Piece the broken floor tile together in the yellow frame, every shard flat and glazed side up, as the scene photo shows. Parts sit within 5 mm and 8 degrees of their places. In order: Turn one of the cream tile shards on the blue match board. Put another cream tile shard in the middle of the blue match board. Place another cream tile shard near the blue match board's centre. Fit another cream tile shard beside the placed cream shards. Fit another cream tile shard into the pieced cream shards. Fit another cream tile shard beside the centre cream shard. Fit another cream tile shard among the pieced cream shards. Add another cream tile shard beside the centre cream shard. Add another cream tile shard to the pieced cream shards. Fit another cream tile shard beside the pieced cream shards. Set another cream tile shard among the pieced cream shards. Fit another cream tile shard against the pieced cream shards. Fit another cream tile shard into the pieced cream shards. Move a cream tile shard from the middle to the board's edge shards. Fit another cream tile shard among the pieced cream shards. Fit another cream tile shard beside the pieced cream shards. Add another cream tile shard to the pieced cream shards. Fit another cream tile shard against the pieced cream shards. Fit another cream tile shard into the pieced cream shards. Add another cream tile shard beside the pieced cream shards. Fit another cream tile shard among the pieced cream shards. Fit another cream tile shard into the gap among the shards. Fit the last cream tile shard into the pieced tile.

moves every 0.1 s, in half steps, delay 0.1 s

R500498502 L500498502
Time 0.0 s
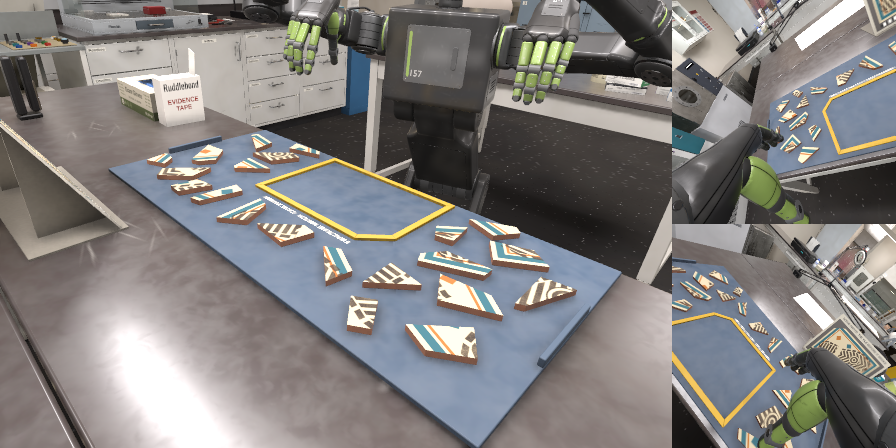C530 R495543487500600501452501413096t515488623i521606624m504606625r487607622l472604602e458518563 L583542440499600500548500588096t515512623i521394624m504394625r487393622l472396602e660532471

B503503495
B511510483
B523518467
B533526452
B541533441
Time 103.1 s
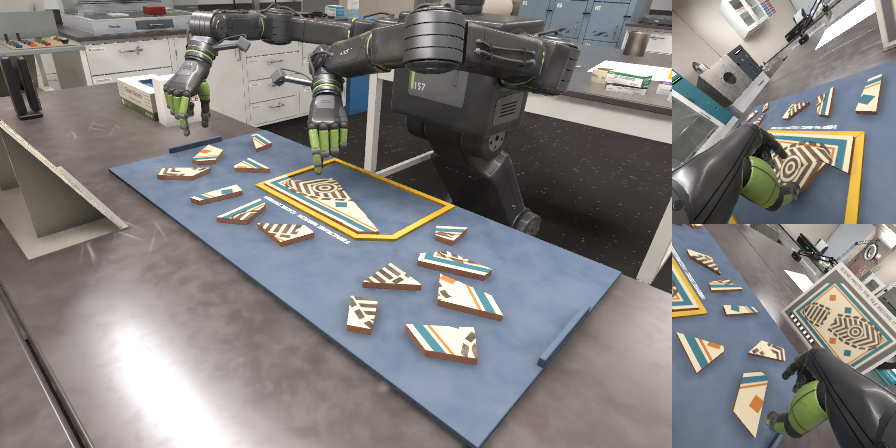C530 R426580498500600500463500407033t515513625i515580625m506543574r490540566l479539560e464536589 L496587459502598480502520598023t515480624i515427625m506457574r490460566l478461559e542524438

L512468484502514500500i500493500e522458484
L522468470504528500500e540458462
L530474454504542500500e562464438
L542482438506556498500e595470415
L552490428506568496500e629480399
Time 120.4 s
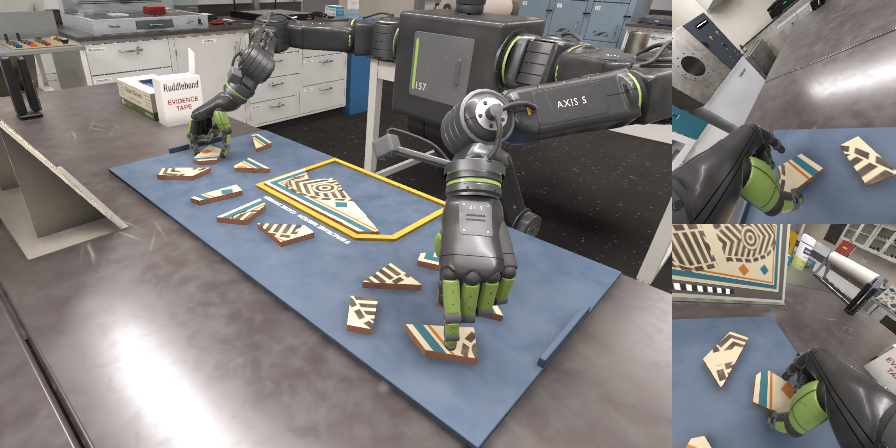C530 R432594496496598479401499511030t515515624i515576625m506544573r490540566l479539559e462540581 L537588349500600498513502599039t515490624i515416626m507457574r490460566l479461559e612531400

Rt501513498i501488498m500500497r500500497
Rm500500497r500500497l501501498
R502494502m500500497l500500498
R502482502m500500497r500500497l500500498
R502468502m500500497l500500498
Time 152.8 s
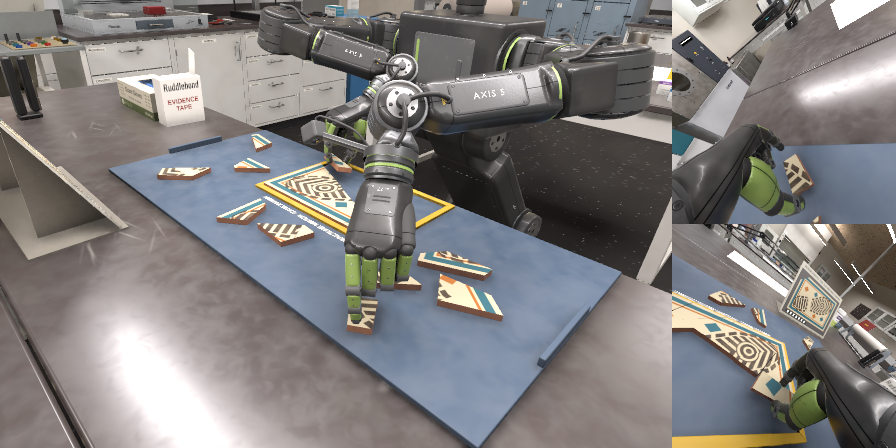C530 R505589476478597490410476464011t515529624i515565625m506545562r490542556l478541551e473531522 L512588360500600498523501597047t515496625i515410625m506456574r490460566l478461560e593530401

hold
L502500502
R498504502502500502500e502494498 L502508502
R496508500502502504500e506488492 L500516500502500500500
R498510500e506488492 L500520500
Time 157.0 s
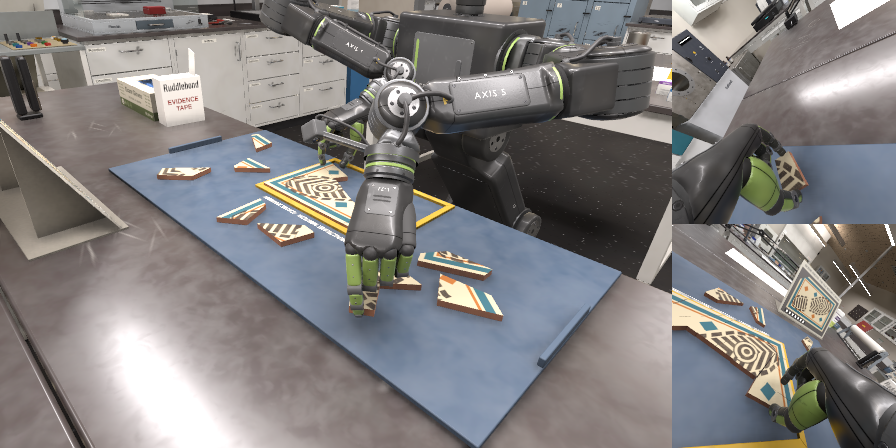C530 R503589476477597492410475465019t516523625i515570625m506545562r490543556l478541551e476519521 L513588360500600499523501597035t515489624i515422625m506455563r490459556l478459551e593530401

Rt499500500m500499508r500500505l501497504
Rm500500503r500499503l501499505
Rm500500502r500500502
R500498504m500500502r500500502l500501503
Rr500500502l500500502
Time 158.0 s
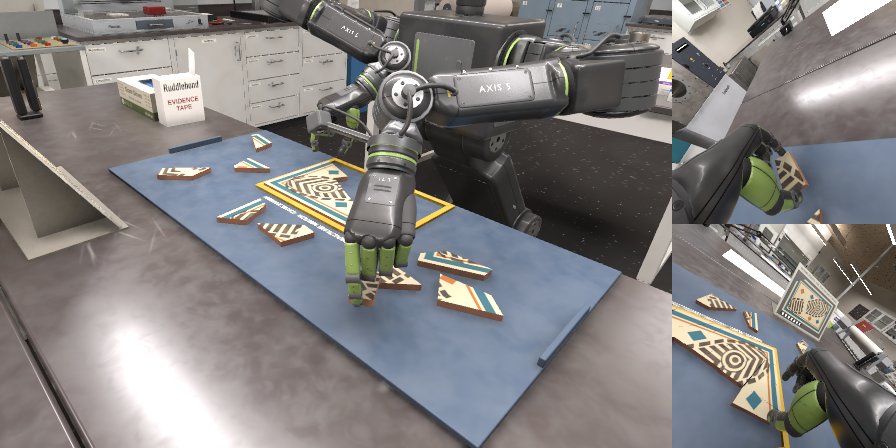C530 R499582477478597493409477465030t515515625i515578625m506543573r490541565l478539559e474512529 L512586362499600498530502595035t515489624i515422625m506455563r490457556l478458550e596529401

R408488557504496490500 L499488576496556502500
R404494569504498488500 L499492594496568502500e554502496
R411496577504498488500e477536658 L501496606498578502500e552502498
R421498585504498490500e495542658 L503498612498584502500e548506498
R429500596504498490500e515544656 L503500616498586504500e536508500
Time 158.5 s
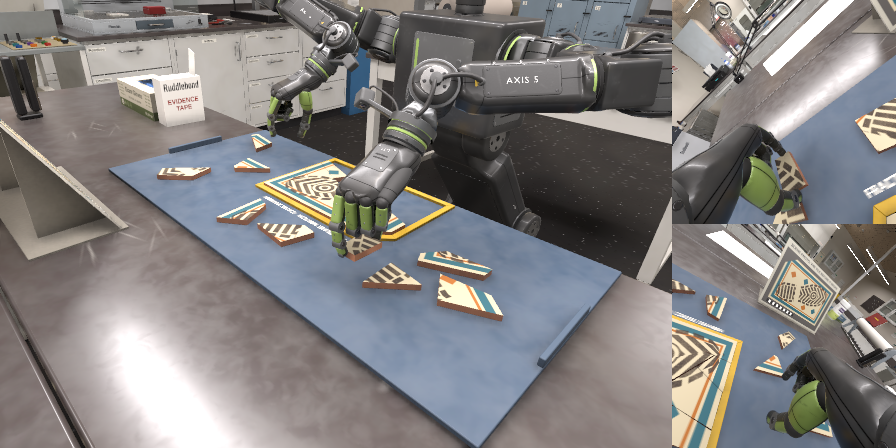C530 R475580494489599496408488462031t515515625i515578625m506544574r490540566l478539559e465513568 L512583385496600496577505563035t515489624i515422625m506455563r490457556l478458550e610529400

R437504596504498490500e529548644 L501498616500588506500
R451514590504498492500e535554622 L501500616502588504500
R464524572504498494500e533546588 L501502616502588504500
R478536546e522536552 L499500614504590506500
R490532524502500498500 L501500612504588504500
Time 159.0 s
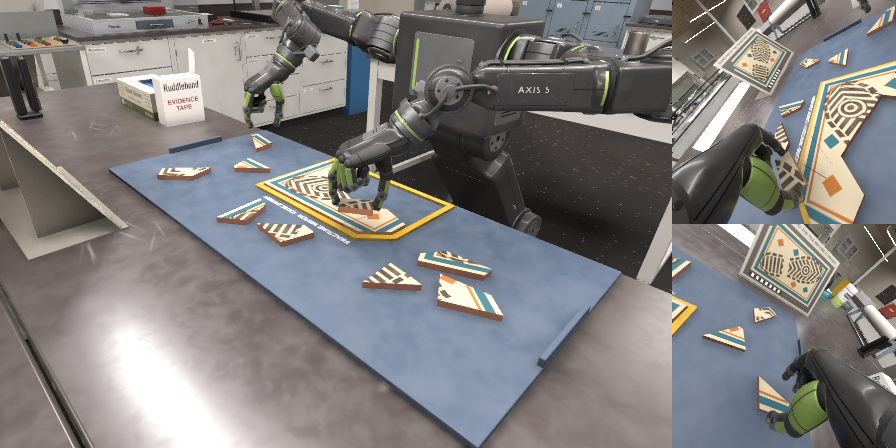C530 R461582516497600499408497460031t515515625i515578625m506544574r490540566l478539559e472526604 L512583413490600499599510494035t515489624i515422625m506455563r490457556l478458550e615531400

L501500612506588504500
R500500502 L501504606506582504500
L499506596506574502500
L501508582506564502500
L502512566504550502500e442516508
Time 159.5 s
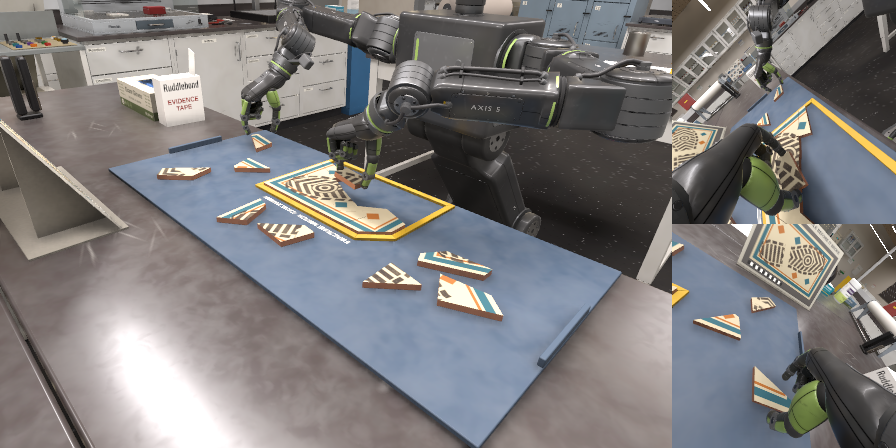C530 R459588521499600500409499459031t515515625i515578625m506544574r490540566l478539559e474529607 L512584446490599511560515421035t515489624i515422625m506455563r490457556l478458550e600538400

L502518546504536500500
L502522528502522500500
L502518514502512500500
L502506506
hold
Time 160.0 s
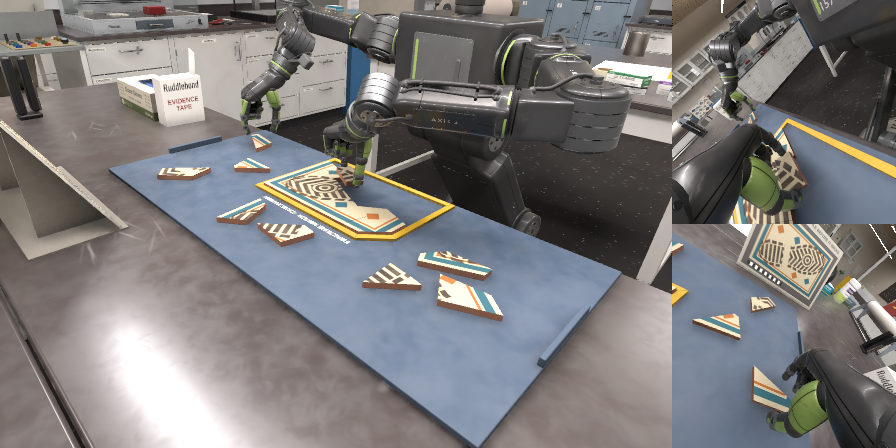C530 R459588521499600500409499460031t515515625i515578625m506544574r490540566l478539559e474529607 L511589457493598516533518407035t515489624i515422625m506455563r490457556l478458550e589543401

hold
hold
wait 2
R502498498 L504500496
hold
hold
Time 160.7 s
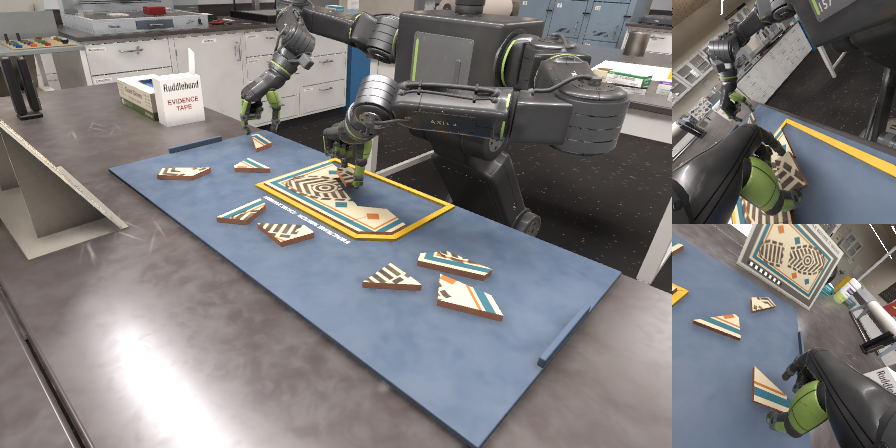C530 R459588521499600500409499460031t515515625i515578625m506544574r490540566l478539559e474529607 L511589458493598517533518407035t515489624i515422625m506455563r490457556l478458550e589543401

L504498500
R502498500
hold
R502506500 L500502504500500502500
R504516498500500502500 L496506506500500506500
R504520498 L498510506
R502520500 L500514502
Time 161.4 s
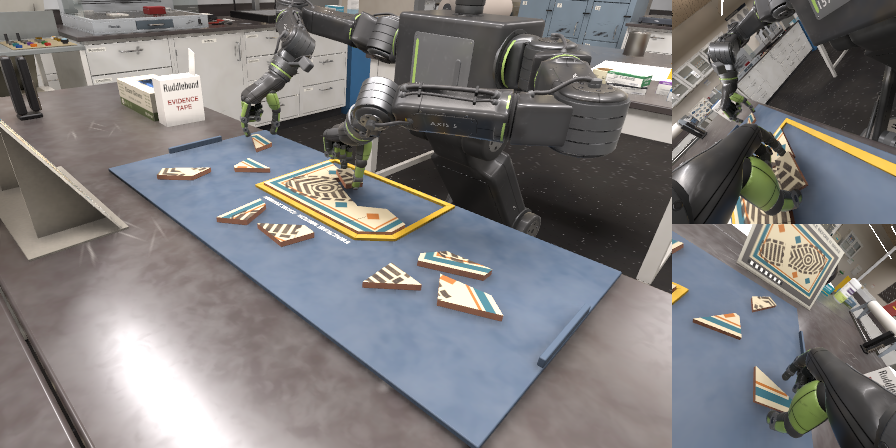C530 R459589521498600500409498460031t515515625i515578625m506544574r490540566l478539559e473529606 L511590458492598517532518407035t515489624i515422625m506455563r490457556l478458550e589544401

R502518500 L502512500
R502512500 L502508500
L500504502
L498504504
hold
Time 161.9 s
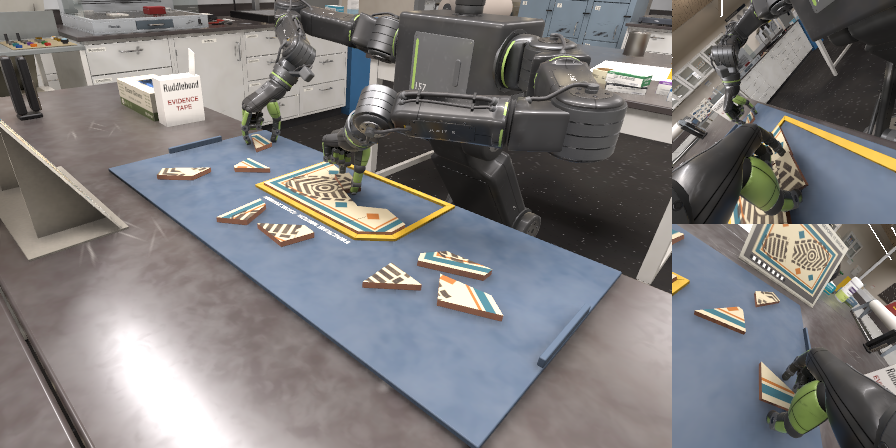C530 R459594520498600500409498459031t515515625i515578625m506544574r490540566l478539559e472531605 L511593458491598516532519407035t515489624i515422625m506455563r490457556l478458550e589545402

hold
L502498500500500500500
Lt499487499i502511499
hold
R504498500
Rt500502500i500499500 Lt500488499
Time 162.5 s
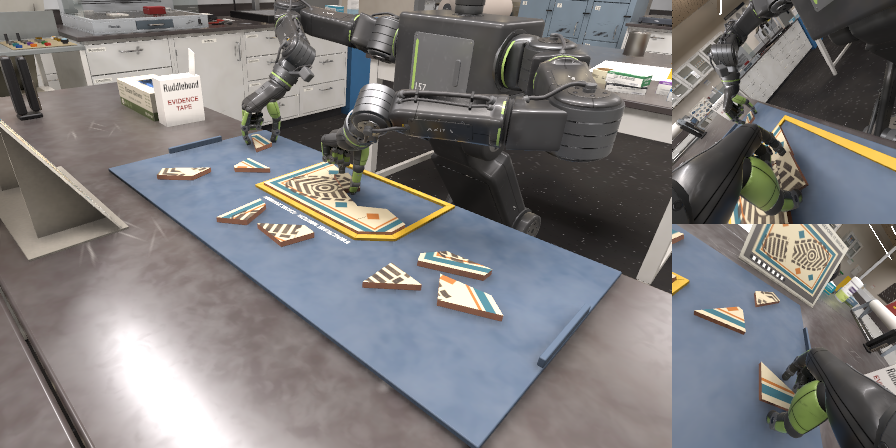C530 R459594520498600500409498460031t515515625i515578625m506544574r490540566l478539559e472531605 L510593459491598516532518407035t515488624i516422625m506455563r490457556l478458550e589545402

Rt500512500i500488500 Lt500494500i500505500
Rt500513500 Lt501500500i499500500
Rt500512500i500487500 Lt500502500i500498500
Rt500501499i500498499 Lt500504500i500496500
Rt501505498i502494498m500500498r500500498l501500499 Lt500504500i501496500
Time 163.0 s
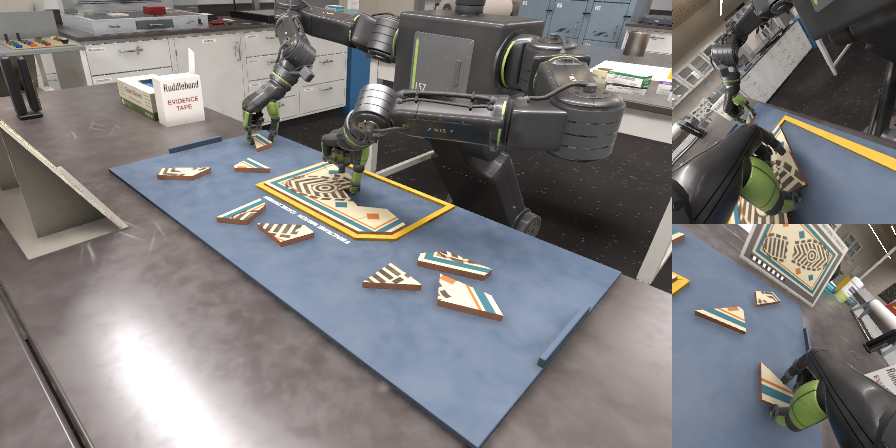C530 R459594520498600500409498460018t515523625i514570626m506544574r490540566l478539559e472531605 L510593459491598516532518407037t515490625i515420626m506455563r490457556l478458550e589545402

Rt501510497i502490497m500500497r500500497l501500497 Lt500504500i500497500
Rm500500497r500500497 Lt500504500
Rt501512498i501489498m500500497r500500497l501500497
Rm500500497r500500497 Lt500503500
Rm500500497r500500497l500501498 L502500500
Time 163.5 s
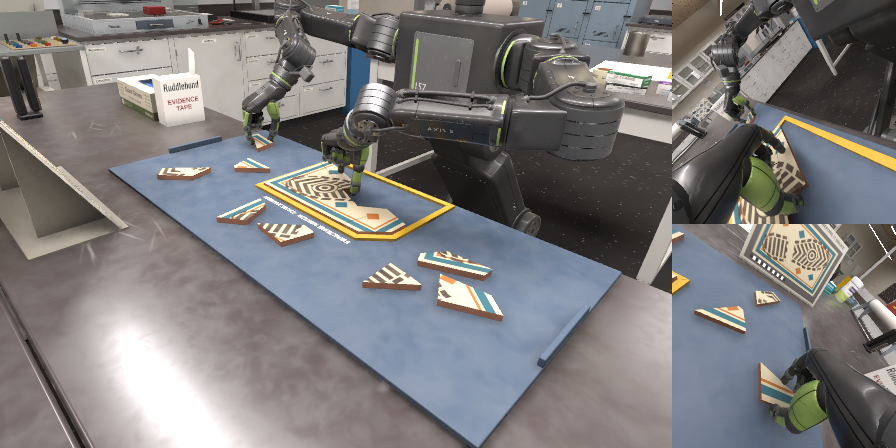C530 R459594520498600500409498460018t515524624i515569625m506544571r490540563l479539556e472531605 L510593459491598516532518407043t515493625i516416626m506455563r490457556l478458550e589545402

R502496500i501488497m500500497r500500497l500500498 L502502502
R502492500 L500504504502500502500
R502486500m500500497r500501497l500501498 L500504504
R502482500
R502478500m500500497 L502506502
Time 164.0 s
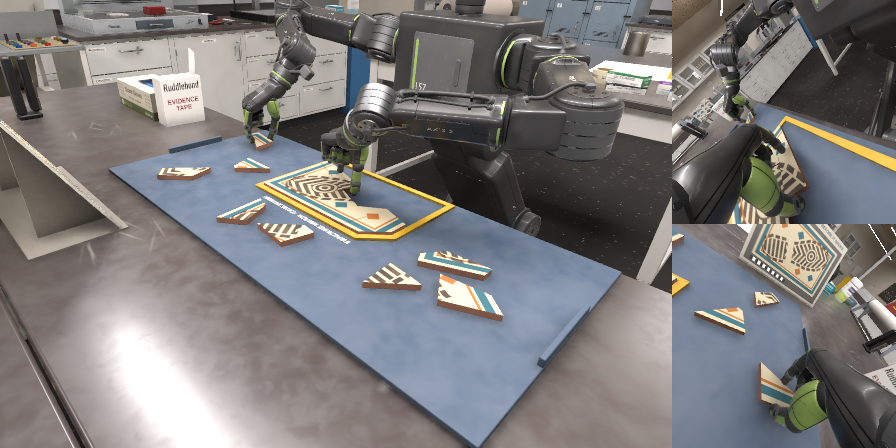C530 R459593520498600500409498460018t515524625i515569625m507544566r490540558l479540553e472530606 L510593459490598516532518407046t515496624i516416626m506455563r490457556l478458550e588545402

R502474500502500500500m500501498r500501499l500501499 Lt499499500
R502476500 L502500500t499498500
R502482500 L504490498
R502486500r499501499 L504478498t500497500
R502490500 L504466500t500497500i500498500m500501505r500501502l500501501
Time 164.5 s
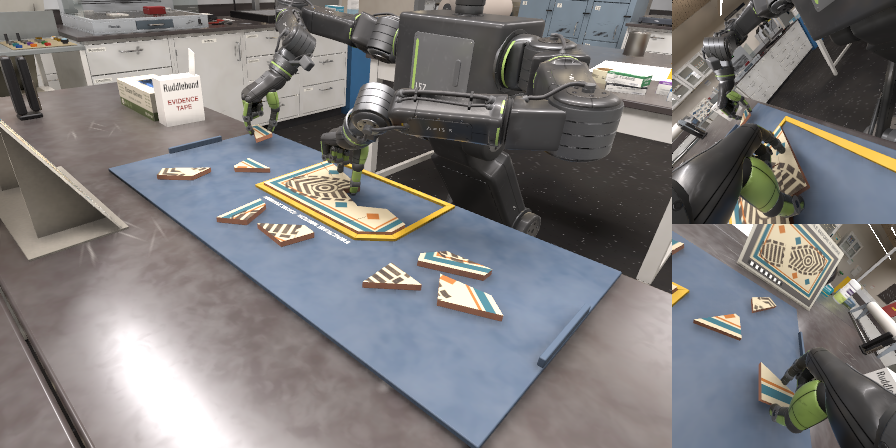C530 R459588520498600501409498459018t515524625i515569625m507545563r490542557l478542551e473529606 L510592459491598516532518407045t514495624i516416626m506455563r490457556l478458550e588545402

R504492500 L504472500m500500506r500502506l501502505
L502488500m500500506r500501505l500502504
R502498500 L502496500t500499500m500500506r500501503l501501505
Lm500501505r500502503l500501504
Lr500502503l501501504
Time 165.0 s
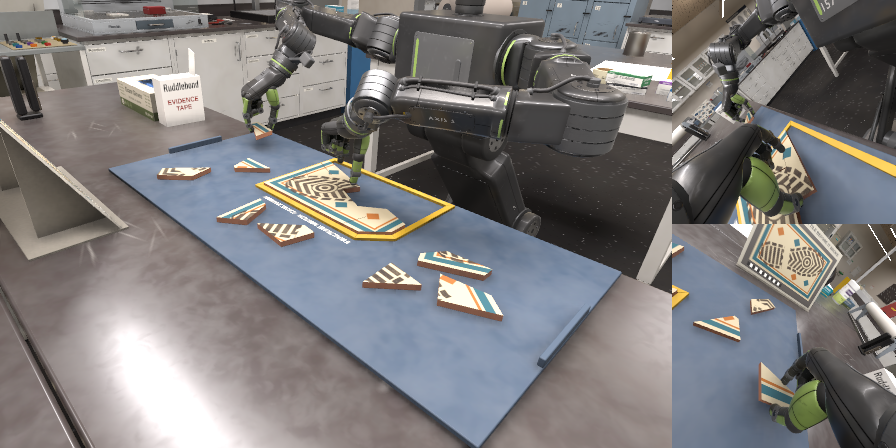C530 R459586520498600501409498459018t515524625i515569625m507545563r490542556l478542551e473529606 L510587459490598517532519407043t515493624i515414626m506456571r490459561l478460555e589543402

R506494496 L500474494500494500500r500501503l500500502
R512486488 L496436482498486498500
R522484470498498502500 L490426460496470498500r500499501l500500501e520446496
R534486452498494502500 L482444438494450496500r500499501e528448496
R548490436498494502500 L475470420492436494500r500499501e534460496
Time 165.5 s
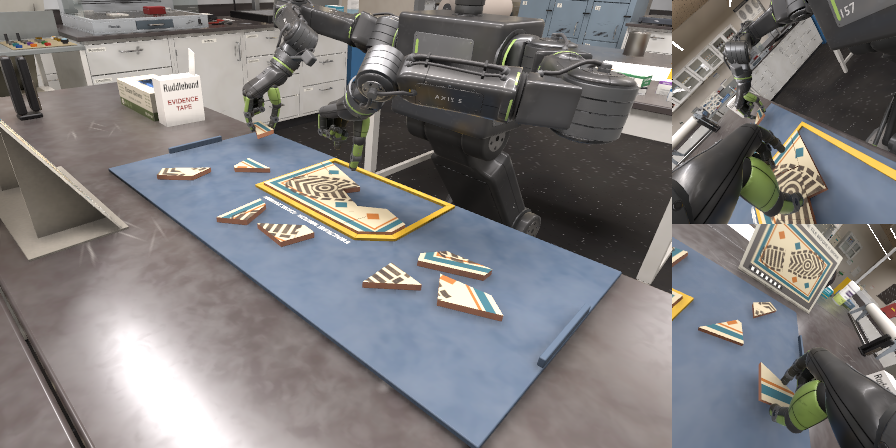C530 R461585517498600500409498459018t515524625i515569625m507545563r490542556l478542551e471527603 L508577454490598514543517412042t515492624i516414626m506457574r490461565l478461559e591537401

R561492424498494504500 L471488408492430492500e528468498
R571496422498492504500 L467496402494426490500e516464502
R577498427498492502500e485464380 L467498402494424490500
R582498435496492502500e495470378 L467500408494428492500
R588496443496490504500e503478382 L471508418496434492500
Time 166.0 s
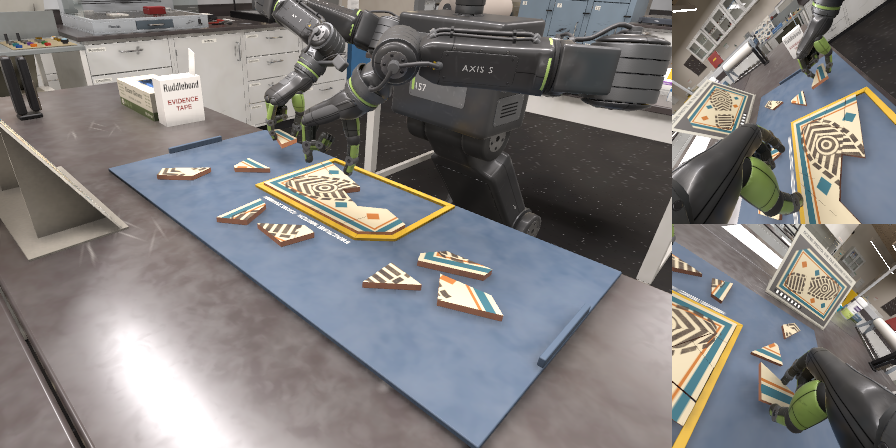C530 R477584497495600498412495453018t515524625i515569625m507545563r490542556l478542551e464517574 L500574428494600503590507457042t515492624i516414626m506457574r490460566l478461560e597526401

R596500449496490502500e513484378 L476518434498448492500
R598502457496492502500e525488376 L484530456498466496500
R590504465498494502500e531494386 L492526478498482498500
R580510475498494502500e531504402 L500512494498492500500
R558516484e524510428 L502500502
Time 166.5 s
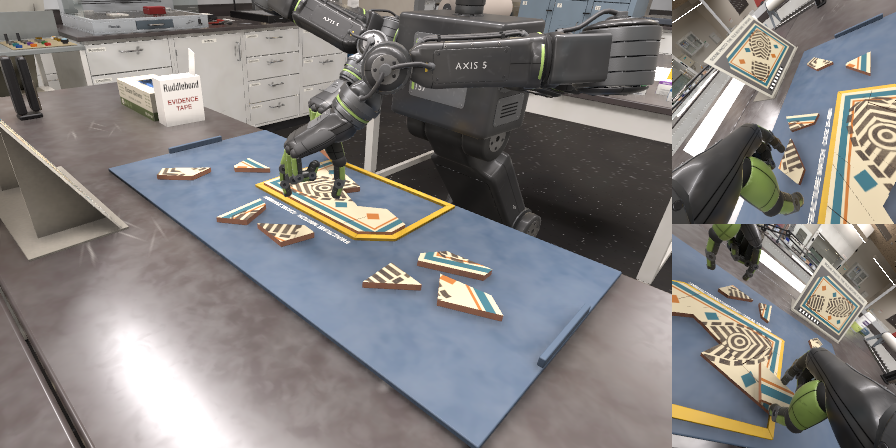C530 R502584483492600495416490447018t515524625i515569625m507545563r490542556l478542551e469512540 L494579413499600501600501497042t515492624i516414626m506457574r490460566l478461560e593523402

R536524492498496500500
R518520498
hold
hold
hold
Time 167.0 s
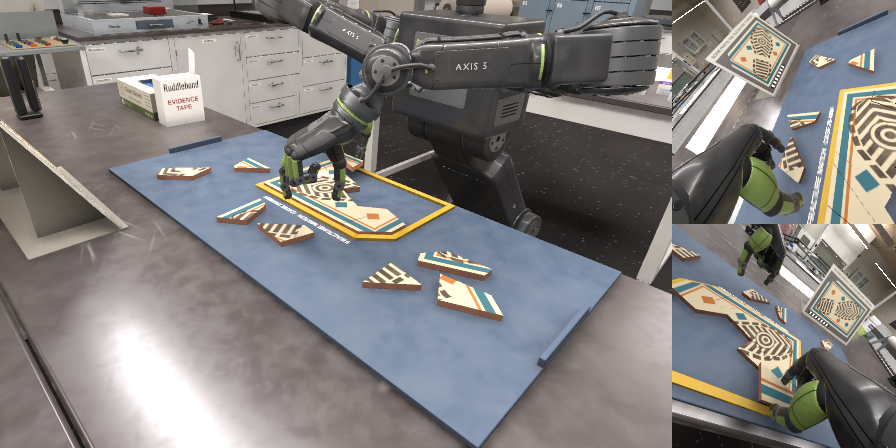C530 R511589480492599493418489444018t515524625i515569625m507545563r490542556l478542551e473515528 L494580413499600500600501498042t515492624i516414626m506457574r490460566l478461560e593523402

Rt500511497r500501500
hold
R500498502
R498498504 L500498506
hold
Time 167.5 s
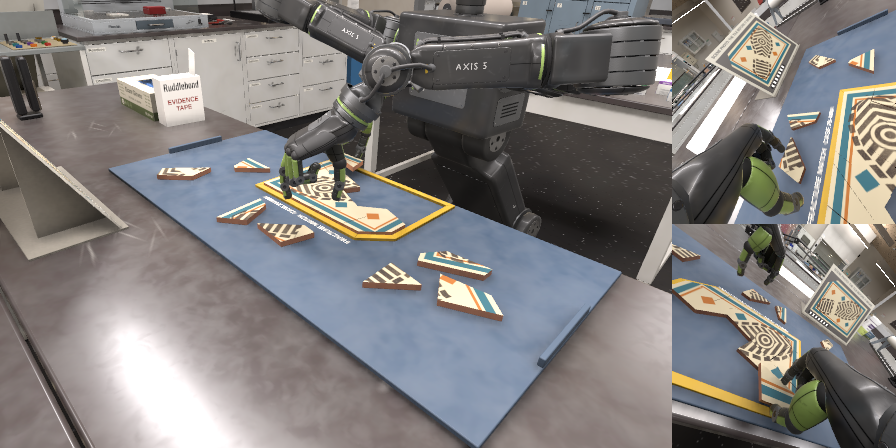C530 R511589480492599493418489444018t515524624i515569625m507545563r490543556l478542551e473515528 L494580413499600500600501498042t515492624i516414626m506457574r490460566l478461560e593523402

hold
hold
R498502502500500498500
R496508500
R496508502
R498504502
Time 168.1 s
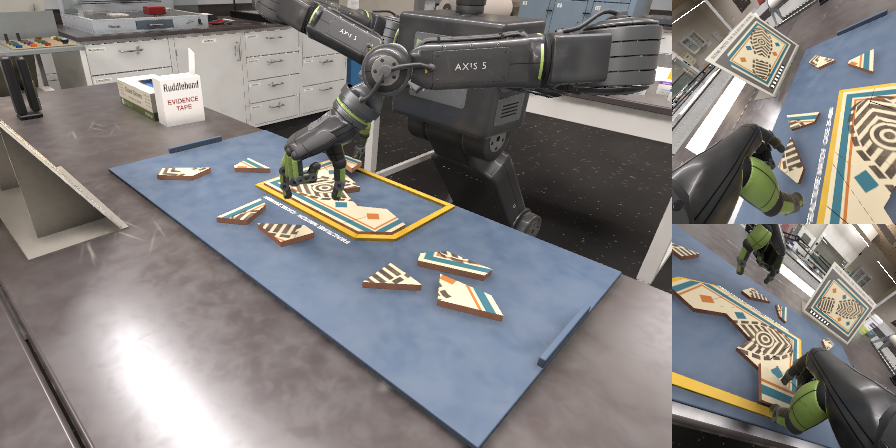C530 R510590480493600493417490445018t515524624i515569625m507545563r490543556l478542551e472516529 L494580413499600500600501498042t515492624i516414626m506457574r490460566l478461560e593523402

R500504502
R502506502
hold
hold
hold
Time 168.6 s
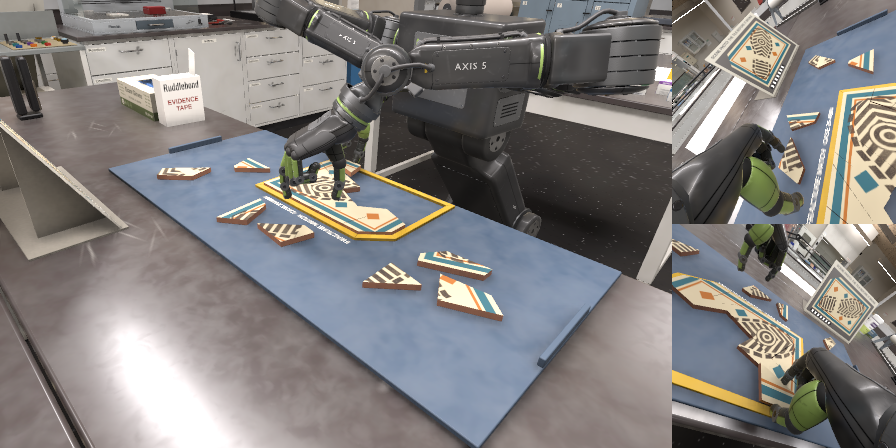C530 R510592480493600493417490444018t515523624i515569625m507545563r490543556l478542551e472517529 L494580413499600500600501498042t515492624i516414626m506457574r490460566l478461560e593523402

Rt500506499i501494499
Rt501500500i500499500
Rt500498500i500502500
Rt500496500i500504500
Ri500504500
Rt500498500i500504500m500499503r500499502l500499502
Rm500499507r501497504l501498503
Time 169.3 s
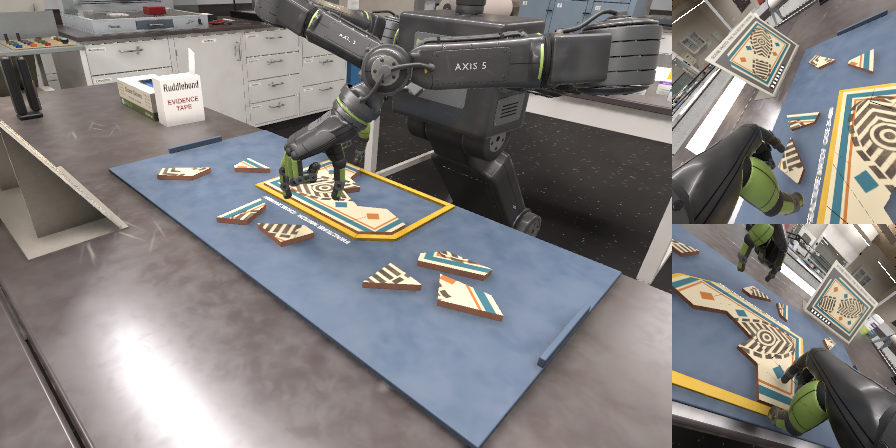C530 R510592480493600493417490444025t515519624i515573626m507545563r490543556l478542551e472517529 L494580413499600500600501498042t515492624i516414626m506457574r490460566l478461560e593523402

Rm500498507r500498506l501497504
Rm500500506r500499503l501499505
Rm500500504r500500502
R498500502m500501503r500500502l500500503
R496500500
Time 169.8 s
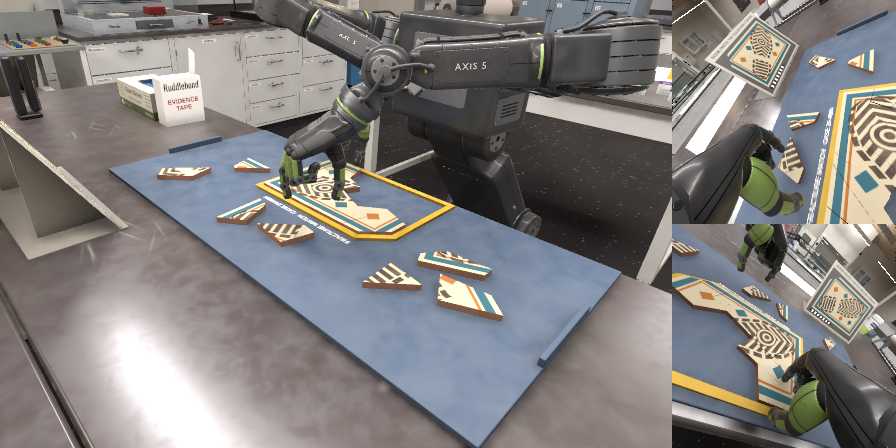C530 R510592480493599493417490444025t515519624i515575625m507543573r490540562l479539558e472517529 L494580413499600500600501498042t515492624i516414626m506457574r490460566l478461560e593523402

R496498498r500500502l500500502
Rr500500502
Rr500500502
hold
R502494504
R502484504
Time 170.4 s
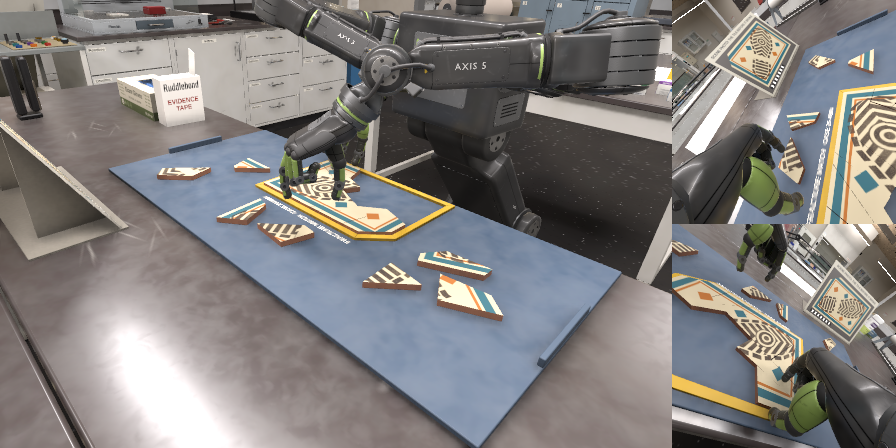C530 R509592479493600493417490444026t515519624i515575625m507544574r490540566l478539560e472517529 L494580413499600500600501498042t515492624i516414626m506457574r490460566l478461560e593523402

R502474504
R502468504
R502474504
R500488504
R500496502
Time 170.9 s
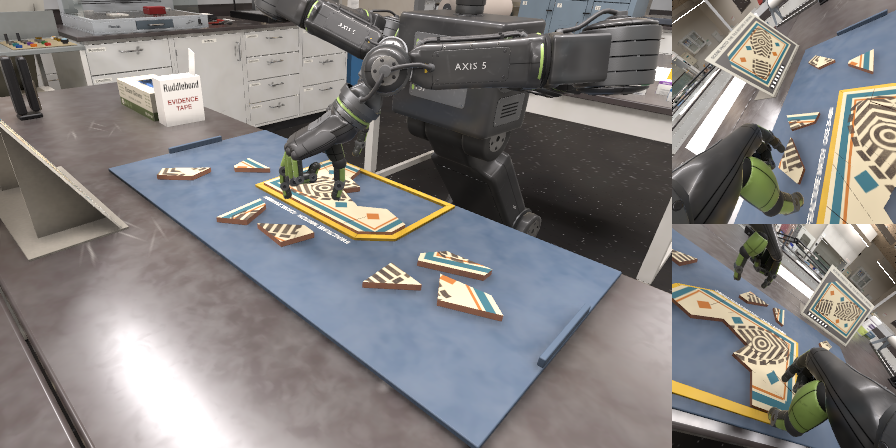C530 R510586480493599493417490444026t515519624i515575625m507544574r490540566l478539560e472514531 L494580413499600500600501498042t515492624i516414626m506457574r490460566l478461560e593523402

hold
hold
R488488494t500488500i500512500e498488514 L508490494
R470478484500502498500t500486500i500514500 L516482482
R444478468 L526484468
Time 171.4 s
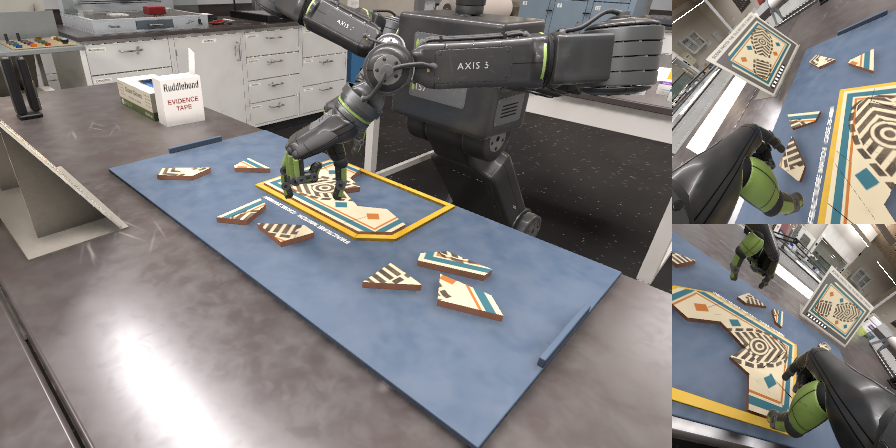C530 R509585479493600493417490444030t515516624i515578626m507544574r490540566l478539560e472513532 L495579412499600500600501498042t515492624i516414626m506457574r490460566l478461560e594523402

R418482453502502498500 L536490458
R392488443e482510542 L540498452
R380492441502502498500e484514534 L538502454
R382496455502502498500e486516530 L530508464
R394498475502502498500e488516526 L520512478
